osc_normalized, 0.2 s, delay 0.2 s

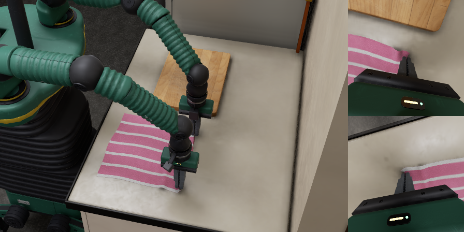R 604 -217 733, 0 0 -100, -100 0 0, 3. L 605 21 733, 0 0 -100, 100 0 0, 2. Base. Camera 819 -1218 2070, -16 69 -71, 97 23 0

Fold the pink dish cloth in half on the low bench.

[-0.020, -0.001, 0.043, 0.000, 0.000, 0.000, 0.95, -0.016, 0.000, 0.049, 0.000, 0.000, 0.000, 0.96, 0.000, 0.000, 0.000]
